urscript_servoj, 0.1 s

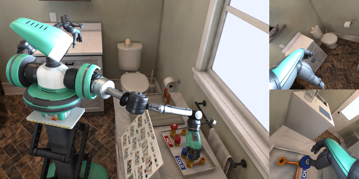R joints 90 117 -111 56 69 -85 113, -73 -821 941, -1 1 -100, -98 -18 1, 24, tips 15 27 125, 23 66 126, 7 66 126, -10 40 66, -21 39 60. L joints 93 32 -56 105 62 -108 59, 490 83 1237, 0 0 -100, -100 0 0, 96, tips 15 12 123, 21 -106 124, 4 -106 125, -13 -107 122, -28 -104 102. Torso joints 313. Base. Camera -918 -646 1884, 81 16 -56, 22 -97 4
servoj([1.5687, 2.0429, -1.9295, 0.9695, 1.2099, -1.4785, 1.9673]) # right
rq_move(192) # right
set_thumb([0.015, 0.027, 0.125]) # right
set_index([0.023, 0.066, 0.126]) # right
set_middle([0.007, 0.066, 0.126]) # right
set_ring([-0.010, 0.040, 0.066]) # right
set_little([-0.021, 0.039, 0.060]) # right
servoj([1.6278, 0.5570, -0.9758, 1.8241, 1.0803, -1.8811, 1.0253]) # left
rq_move(0) # left
set_thumb([0.015, 0.012, 0.123]) # left
set_index([0.021, -0.106, 0.124]) # left
set_middle([0.004, -0.106, 0.125]) # left
set_ring([-0.013, -0.107, 0.122]) # left
set_little([-0.028, -0.104, 0.102]) # left
set_torso([0.313])
set_base([0.000, 0.000, 0.0000])

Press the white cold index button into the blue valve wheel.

servoj([1.5706, 2.0408, -1.9332, 0.9671, 1.2108, -1.4766, 1.9678]) # right
set_thumb([0.016, 0.027, 0.125]) # right
